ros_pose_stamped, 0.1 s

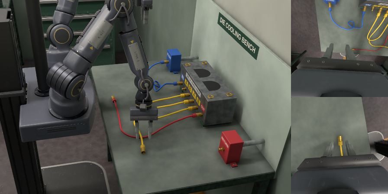R 347 -265 76, -6 -34 -94, -98 19 -1, 40. L 484 299 347, 0 0 -100, 0 -100 0, 40. Base. Camera 42 -1366 1034, 22 80 -56, 97 -25 3
right_pose: {position: {x: 0.3473, y: -0.2652, z: 0.0758}, orientation: {x: 0.626, y: -0.761, z: 0.112, w: 0.131}}
right_gripper: {position: 0.0397}
left_pose: {position: {x: 0.4842, y: 0.2987, z: 0.3468}, orientation: {x: 1.000, y: -0.002, z: 0.001, w: 0.001}}
left_gripper: {position: 0.0397}
base: {forward: 0.0000, left: 0.0000, turn_left: 0.000}

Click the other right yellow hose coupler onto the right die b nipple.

right_pose: {position: {x: 0.3466, y: -0.2646, z: 0.0630}, orientation: {x: 0.629, y: -0.757, z: 0.110, w: 0.134}}
left_pose: {position: {x: 0.4842, y: 0.2986, z: 0.3468}, orientation: {x: 1.000, y: -0.002, z: 0.001, w: 0.000}}
base: {forward: 0.0001, left: 0.0000, turn_left: 0.000}
